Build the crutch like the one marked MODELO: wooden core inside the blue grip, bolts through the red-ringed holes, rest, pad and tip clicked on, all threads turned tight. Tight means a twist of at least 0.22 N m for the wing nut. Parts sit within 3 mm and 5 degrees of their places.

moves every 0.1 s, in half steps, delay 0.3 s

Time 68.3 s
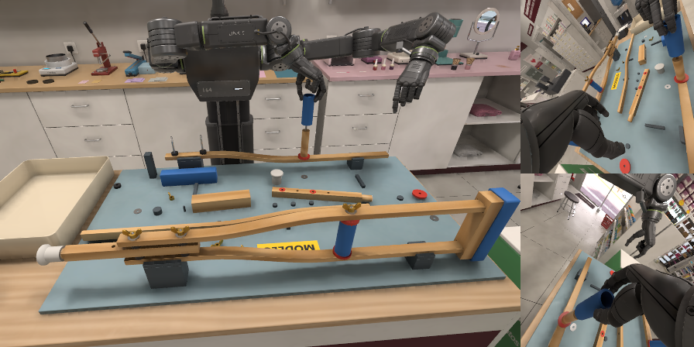C534 R535572458500600501598500482027t513519605i520559606m505559605r492536547l482535543e437531459 L595572440500600500565500576032t513492605i513431605m505463562r492466555l482467550e591546525

hold
hold
hold
hold
hold
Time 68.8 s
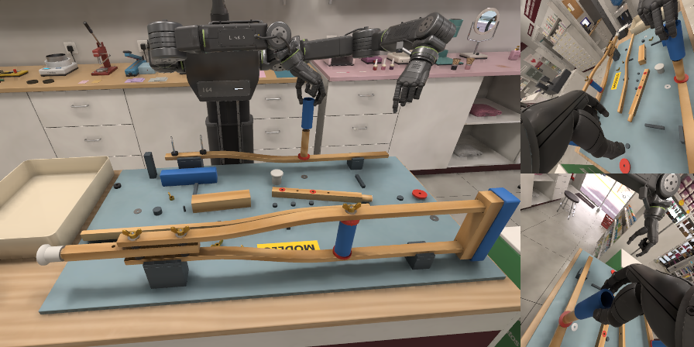C534 R535574459500600501598500482028t513519605i520559605m505559605r492536547l482535543e437533459 L595572440500600500565500576032t513492605i513431605m505463562r492466555l482467550e591546525

hold
R496506501497500501500
R496512501495500502500
R495512502
R497506503
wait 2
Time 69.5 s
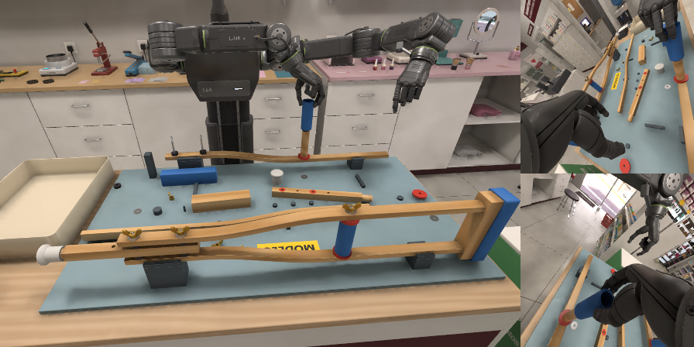C534 R535575458499600499598501481028t513519605i520559605m505559605r492536547l482535543e437533459 L595572440500600500565500576032t513492605i513431605m505463562r492466555l482467550e591546525

hold
R499500504
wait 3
R497500503
R497504503
hold
R497506501
